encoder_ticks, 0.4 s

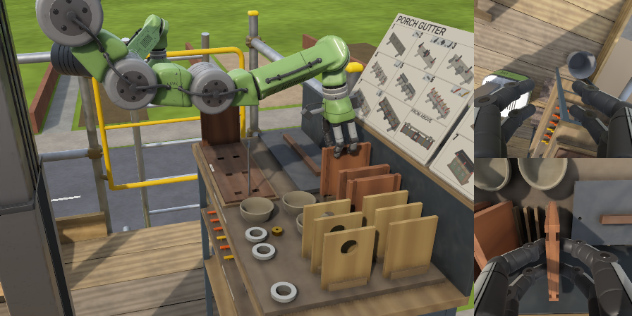R joints -5 33 32 39 141 115 59, 689 -150 171, 17 0 -99, 5 100 0, 8, tips 18 -12 146, 18 12 146, -18 12 145, -18 -12 145. L joints 56 -8 63 52 128 137 -93, 331 561 133, 0 0 -100, 97 26 0, 46, tips 18 31 146, 18 -31 147, -18 -31 147, -18 31 147. Torso joints 834. Base. Camera 123 -1152 685, 25 87 -43, 96 -29 -2
1993,2426,2412,2490,3648,3360,2721,8,18,-12,146,18,12,146,-18,12,145,-18,-12,145,2681,1961,2765,2644,3505,3611,995,46,18,31,146,18,-31,147,-18,-31,147,-18,31,147,834,0,0,2048

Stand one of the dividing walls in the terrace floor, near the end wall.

1963,2347,2530,2550,3588,3487,2688,0,18,16,129,18,-29,117,-18,-27,119,-18,27,119,2682,1961,2765,2644,3505,3611,995,46,18,31,146,18,-31,147,-18,-31,147,-18,31,147,834,0,0,2048
